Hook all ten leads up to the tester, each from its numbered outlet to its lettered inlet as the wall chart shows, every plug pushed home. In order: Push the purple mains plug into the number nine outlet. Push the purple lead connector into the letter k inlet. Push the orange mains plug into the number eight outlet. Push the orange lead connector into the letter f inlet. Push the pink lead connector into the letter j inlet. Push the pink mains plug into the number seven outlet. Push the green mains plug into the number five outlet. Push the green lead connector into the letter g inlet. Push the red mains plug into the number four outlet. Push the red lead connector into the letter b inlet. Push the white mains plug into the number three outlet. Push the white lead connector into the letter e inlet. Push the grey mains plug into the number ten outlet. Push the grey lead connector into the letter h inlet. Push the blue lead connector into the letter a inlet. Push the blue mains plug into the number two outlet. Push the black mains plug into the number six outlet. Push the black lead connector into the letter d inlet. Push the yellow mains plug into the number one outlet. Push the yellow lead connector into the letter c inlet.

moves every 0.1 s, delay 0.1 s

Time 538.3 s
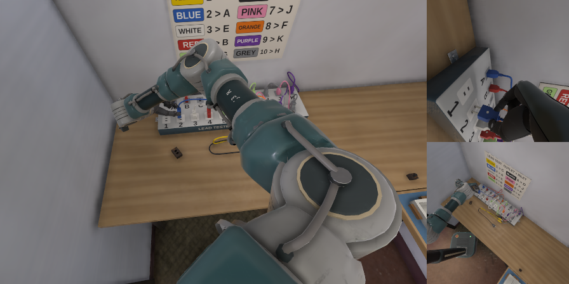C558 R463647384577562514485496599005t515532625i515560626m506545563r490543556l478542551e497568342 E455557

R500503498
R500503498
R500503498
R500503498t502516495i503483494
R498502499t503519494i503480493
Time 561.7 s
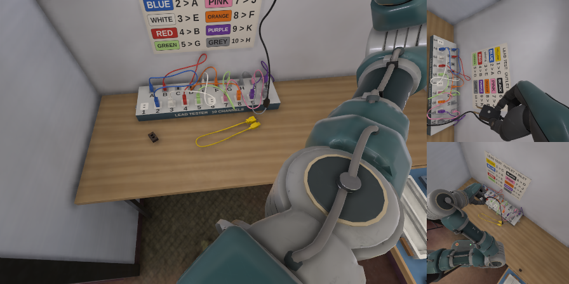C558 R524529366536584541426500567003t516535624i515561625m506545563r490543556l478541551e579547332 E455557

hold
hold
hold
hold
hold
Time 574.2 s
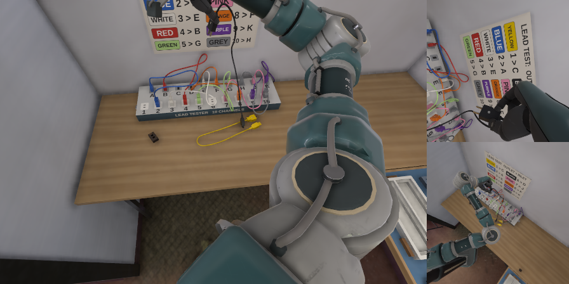C558 R498565395552581528453500588004t516534624i515561625m506545563r490543555l478541551e558557344 E455557

R508468469498488504500t502521492i504480492
R508471469497488504500t502523491i504478491
R508478467497489503500t503526490i504475489
R509484464497491503500t503528488i504473487
R509492462497492503500
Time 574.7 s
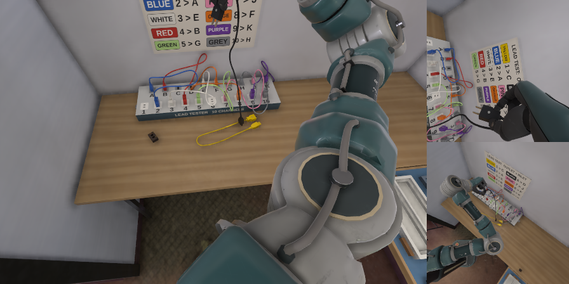C558 R502551380540585534435500576003t515535624i516561625m506545563r490543555l478541551e568551340 E455557

R508496462497492503500
R508499462497493503500i505473488
R508501464496494503500
R507506471497495503500
R504511480498496502500
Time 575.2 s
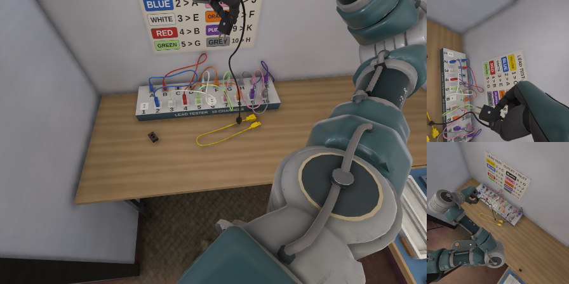C558 R506550362531589534426500567003t515535624i515561625m506545563r490543555l478541551e579548333 E455557

R502518492498497501500t503525490i504476490
R499524502t503522491i504478491
R497528510500501500500t502513496i500486495m500501499l500501499
R496531514501503500500t504512496
R494534519501506499500t505513496i500487495
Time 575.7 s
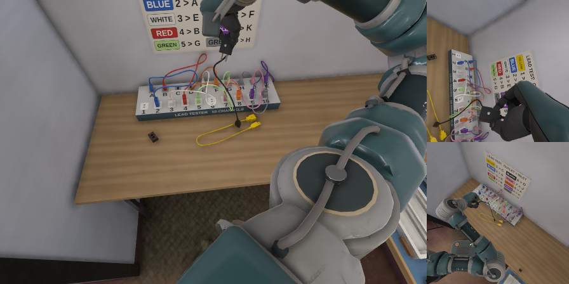C558 R507562362529590533425500566004t514534624i516561625m506545562r490543555l478542551e588546325 E455557

R492536522502508498500t504517495i502485495
R490538525502510498500t503520493i503482493m500499501l500499501
R491538525502510498500t502523492i504480492
R492539523503511497500t502525490i504477490
R492540520503511496500t502527489i504474489l501500500
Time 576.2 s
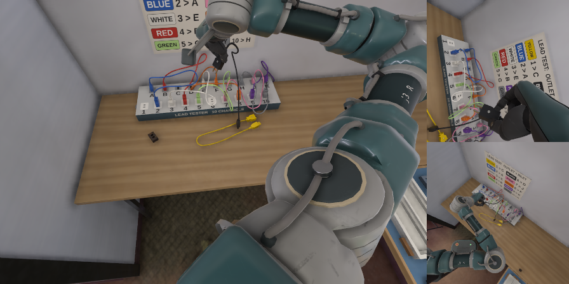C558 R503581374537588530436501577003t517534625i517561625m506545563r490543555l477542551e583549329 E455557

R493542515503512495500t502528488i504473488
R494544509504513493500e474519517
R496546505504514491500i503473487
R496547503504514490500
R497549502504514490500t504525490i504476490
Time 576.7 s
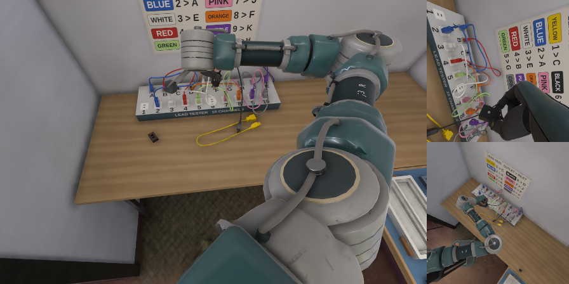C558 R501605380554580525455502590003t515535624i516561625m506545563r490544555l478542551e570559338 E455557

R497548502504514490500t504527489i505475489
R497548502504514490500t504528488i504473488
R497547502503513490500t503521492i502480492
R497545503503512491500t503523491i504478491
R498542505503510493500t503526489i503476489
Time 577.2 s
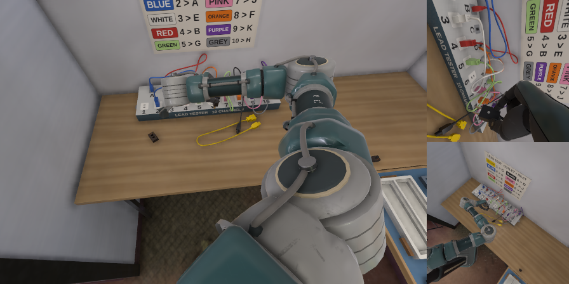C558 R500629382572568514479502598003t516534625i516561625m506545563r490544555l478542551e553575342 E455557

R498536506502506495500t504528488i505473488
R498528509501503498500e484511499
R498519513e488504501
R498511518e491502501
R497506521
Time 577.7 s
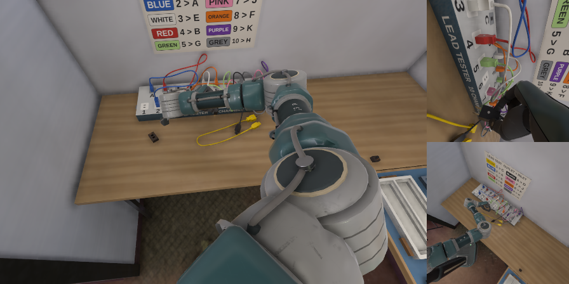C558 R500645387577563509488501599003t516535624i516561625m506545563r490544555l478542551e542584342 E455557

R497501523t504525489i503476489
R496499524t505528488i504473488
R497499525t504521492i501480492
R497500525t504512496i496486495m500501499
R497500525t501513496i499487496
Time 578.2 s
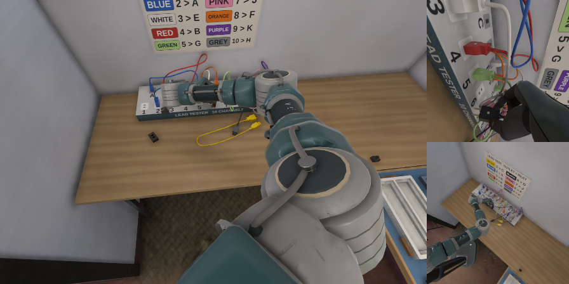C558 R498646400577563509487501599003t515535624i518561626m506545563r490544555l478542551e537584342 E455557

R497499525
R497499523
R498499514m500500501
hold
R500498499
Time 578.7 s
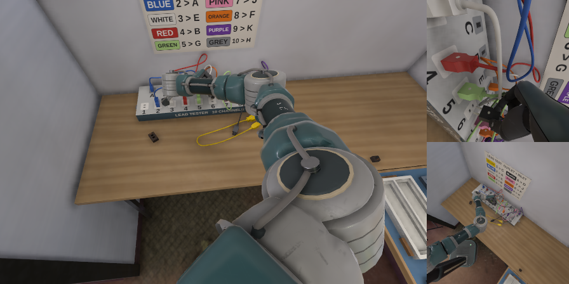C558 R496646411577563509487501599004t515534625i516561626m507546562r490544555l478542551e530585343 E455557

hold
hold
hold
R499500489501501499500
R497500479502501499500
R495500474503501499500t502516495i503485495
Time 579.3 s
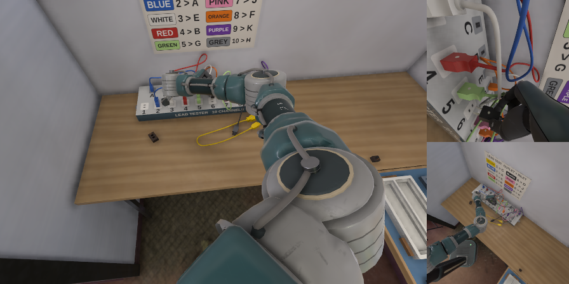C558 R496646409577563510488500599004t515534625i516561626m507545563r490544555l478542551e531585342 E455557

R494500474t502519493i503482493
R491501475501501500500t502522492i503479492e498502499
R489500477t502515495i502486495
R487500478i502487496
R486501480
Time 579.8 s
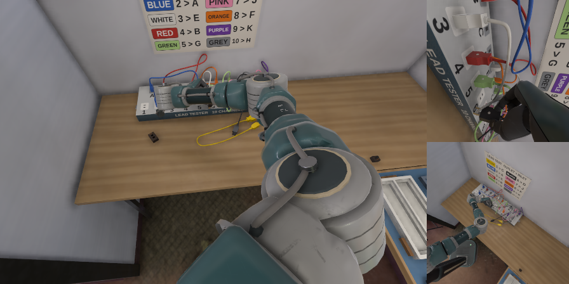C558 R493647397578562511489497599004t514534624i515561625m507546563r490544555l478542551e532586342 E455557

R483501483
R481501486
R487500491
hold
hold
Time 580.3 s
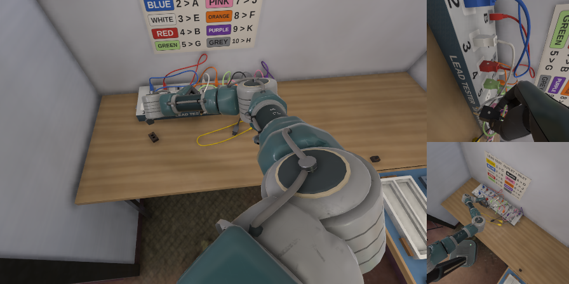C558 R485648390578562511489497599004t514534624i515562626m507546563r490544555l478542551e526589341 E455557

hold
hold
hold
R508488501
R516477502
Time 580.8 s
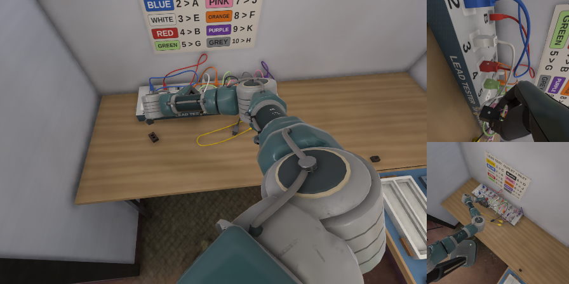C558 R485648390578562510489497599004t514534624i515562626m507546563r490544555l478542551e526589341 E455557

R521470504500501500500
R519470503
R516469502t501514496i502485495e518482506
R513469501
R508469499
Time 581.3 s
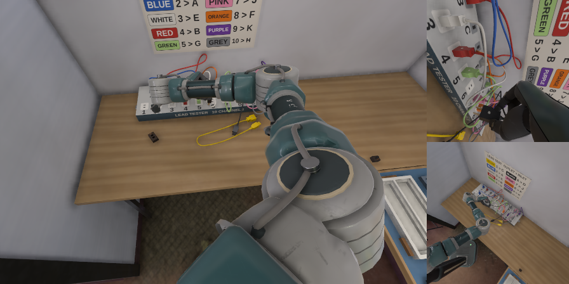C558 R494633392578562510490497599004t514534625i515561626m507546563r490544555l478542551e537582343 E455557

R502472495
R491480490
R481492485
R476506485
R477515488e478509499
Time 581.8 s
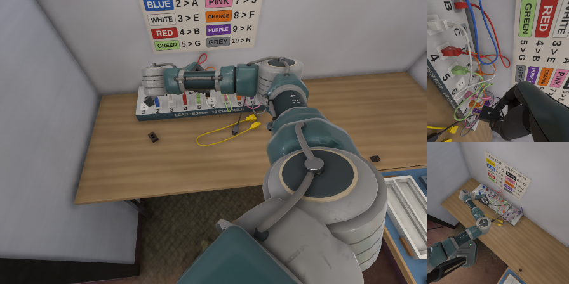C558 R491623388578562510490497599004t514534625i515561626m507546563r490544555l478542551e537578345 E455557

R482523492e480510498
R488527496
R494531500
R498533502500500500500
R500534503
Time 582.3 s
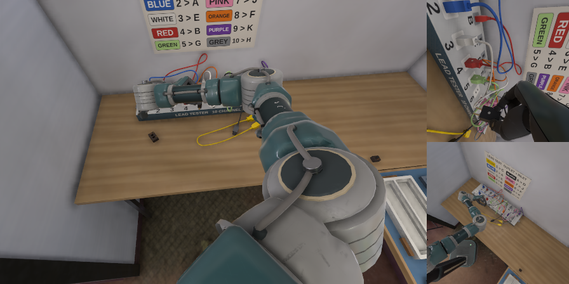C558 R484637386578562509490497599004t514534625i515561626m507546563r490544555l478542551e528584343 E455557

R501531503
R500519501t502517494i503483494
Rt502515495i503485495
Ri503486495
Ri502486495
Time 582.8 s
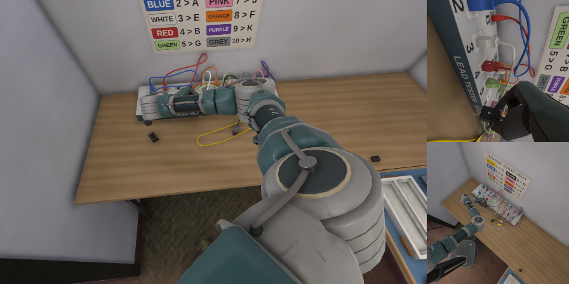C558 R484647388578562509490498599004t514534625i516561626m507546563r490544555l478542551e525589341 E455557

R500499499
hold
R501491500501501500500
R503476501503502501500
R505465503505503501500e508485507
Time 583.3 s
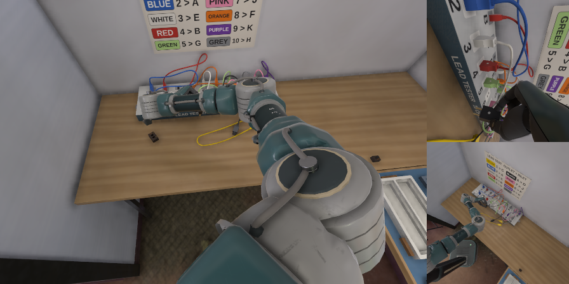C558 R484645388578562509491497600004t514534625i516561626m507546563r490544555l478542551e526589341 E455557

R506463505505503501500e508483507
R508466509504502501500e509485506
R511470515e509485506
R514475520
R516481524
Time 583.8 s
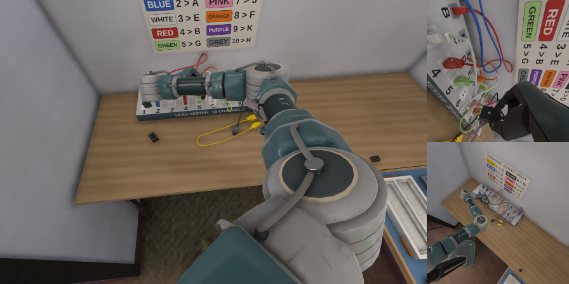C558 R488628394577563511494490599004t514534625i516561626m507546563r490544555l478542551e531581344 E455557

R518488527
R518495529
R516505527
R512515523501500500500t502516495i502484495
R508517516t502519494i503482494
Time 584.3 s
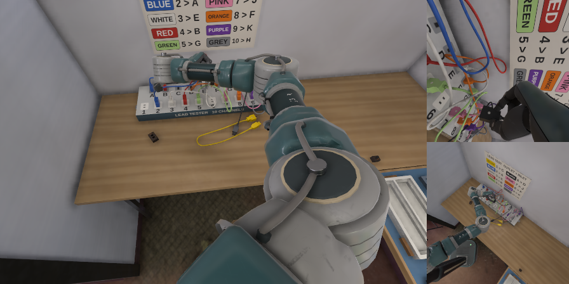C558 R497626408577563510494491599004t514534625i516561625m507546563r490544555l478542551e535577345 E455557

Rt503521492i504479492
Rt502519493i503481493
Rt502514495i502485495
hold
hold
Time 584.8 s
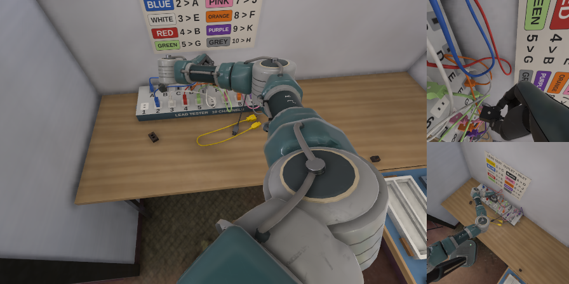C558 R498630412577563511494490599004t514535624i515561626m507546563r490544555l478542551e534579345 E455557

R500504495500499499500
R500508492500498498500
R500510492
R500510495500499499500
R500512498
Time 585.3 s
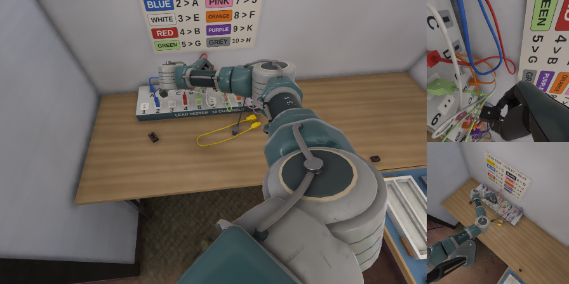C558 R498633410578561512492490599004t514534624i516561626m507546563r490544555l478542551e534580344 E455557

R500512499
R500510502
R500508506
R500507508
R500507507
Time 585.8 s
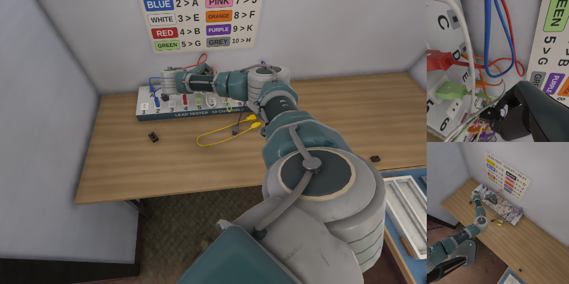C558 R498639412578561512492491599004t514534624i516561626m507546563r490544555l478542551e532582343 E455557

R499509504
R499511501
R499511498e493503499
R499510495
R498509492
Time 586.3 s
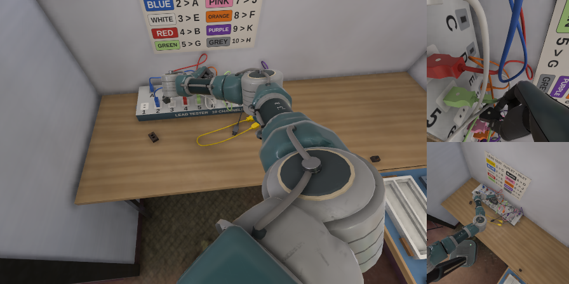C558 R498645413578561512492490599004t514534624i516561626m507546563r490544555l478542551e529584343 E455557

R498508490
R498504492
hold
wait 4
R500498499
hold
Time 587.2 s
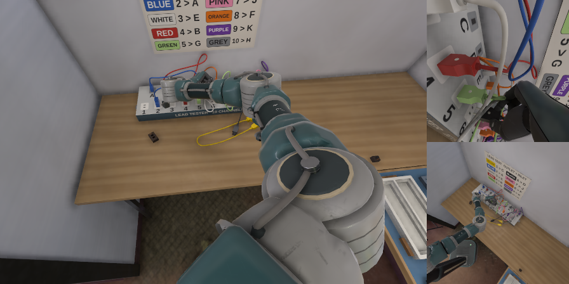C558 R497648411578561512492490599004t514534624i516561626m507546563r490544555l478542551e528586342 E455557

hold
hold
R501501498499500501500
R501503498
R501503498499499501500
R500503498
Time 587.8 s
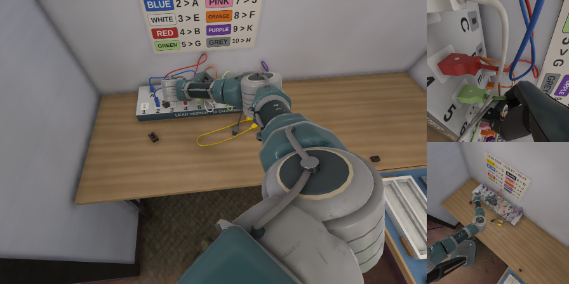C558 R497648411578562512492491599004t514534624i516561626m507546563r490544555l478542551e528586342 E455557

R500502498
R500503498
R500503498
R499503498t503516495
R497503498t504518494i503482494
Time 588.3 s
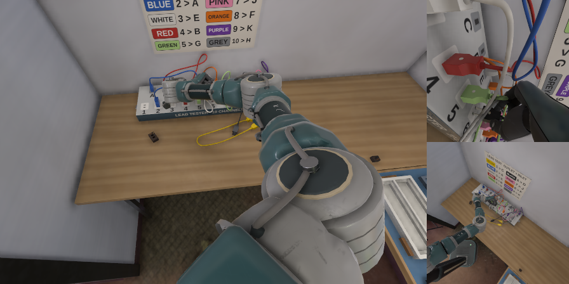C558 R497649411577562512491491599004t513535624i515562626m507546563r490544555l478542551e528586342 E455557

R495503498t504521492i504479492
R496504498t504524491i504476491
R498506498t505526490i504474489
Rt506528488i505471487
hold
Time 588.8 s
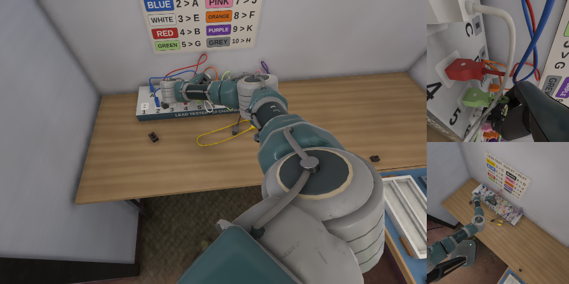C558 R495650412577562513491491599002t512536624i516562626m507546563r490544555l478542551e526587342 E455557

hold
hold
R501502498499500500500
R501499499500500500500
R501498499
R500497498
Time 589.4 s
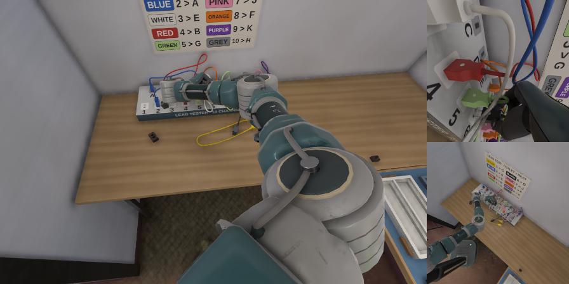C558 R496649412577562512491491599002t512536624i516562626m507546563r490544555l478542551e526587342 E455557

hold
Rt505525490i503474489
R500498498t504517494i501482493
Rt504513496i501485495
hold
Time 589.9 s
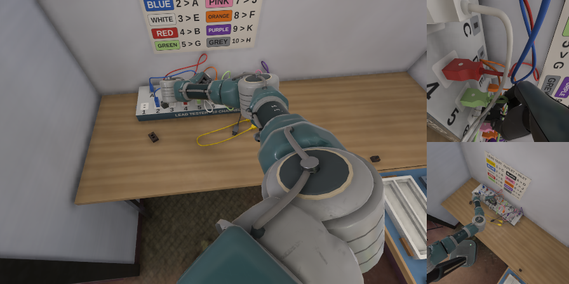C558 R496649411577562512491491599003t512536624i517562626m507546563r490544555l478542551e527587342 E455557

hold
hold
R501498497
hold
R501499497
